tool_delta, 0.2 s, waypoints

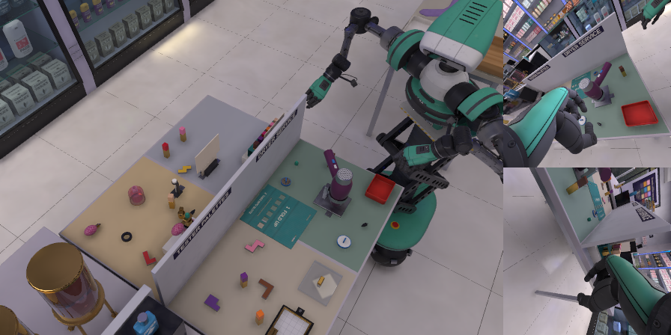R 304 1325 1448, -43 88 20, -41 1 -91, 14, tips 15 26 124, 15 67 125, 7 43 74, -10 40 66, -22 40 59. L 560 1132 924, -1 100 0, 97 1 -23, 11, tips 17 -28 106, 18 -66 108, 6 -43 74, -10 -40 66, -21 -39 60. Base. Camera 1397, 3 78 63, 100 -3 0

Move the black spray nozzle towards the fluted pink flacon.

R499500502500500500501t499500500i500500500m500500500r500500500l500500500 L500498501500500500501t500500501i500500499m499500500r500501500l500499500 B498505496
